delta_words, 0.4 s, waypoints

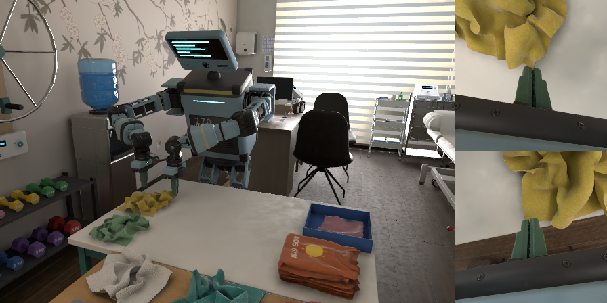R -371 573 1392, 1 100 -2, -36 -1 -93, 1. L -220 574 1321, -1 100 -1, 35 1 94, 2. Base. Camera 1420, 0 28 96, 100 -2 0

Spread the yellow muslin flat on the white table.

R up 8 tipaway 0 open 5 L right 2 up 8 tipaway 0 close 2 B500500500
